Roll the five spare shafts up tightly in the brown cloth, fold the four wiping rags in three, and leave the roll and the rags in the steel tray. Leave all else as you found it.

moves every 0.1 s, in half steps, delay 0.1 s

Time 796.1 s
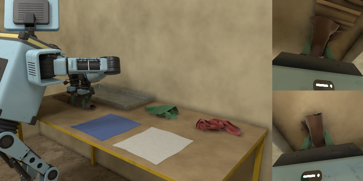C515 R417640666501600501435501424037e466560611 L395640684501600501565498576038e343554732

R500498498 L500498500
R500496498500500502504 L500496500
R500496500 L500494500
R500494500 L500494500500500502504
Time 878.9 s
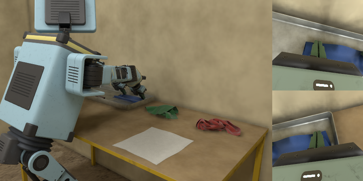C515 R514635705540579547576500435002e489571605 L480635734540579546575500434002e387567692

R498512502 L493514503
R498510500 L495512503
R500506500
L498504502
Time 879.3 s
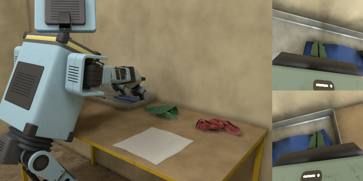C515 R513637706540579547576501435002e487573605 L479637735540579546576500434002e386568692

R500506498 L498504502
hold
hold
R500504498498502500510 L498502502500500500510
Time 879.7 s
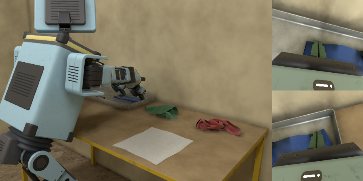C515 R513638706540579547576500435002e487573605 L479637735540579546575500434002e386569692

R500504498498502500505 L498502502500500500505
R500504500500500500505 L498502502502500500504
R500502500
hold
